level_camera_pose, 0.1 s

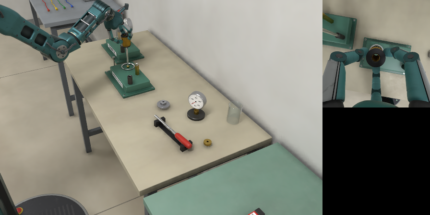R -178 674 1454, 37 88 29, 17 24 -95, 35, tips 0 -27 152, 22 13 152, -21 12 152. Base. Camera 896, 0 60 80, 100 0 0
R456669614537588529517524405035t500500500i500500500m500500500 B500500500

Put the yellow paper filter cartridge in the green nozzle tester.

R456676614532591525516520403019t500507498i492492496m505497498
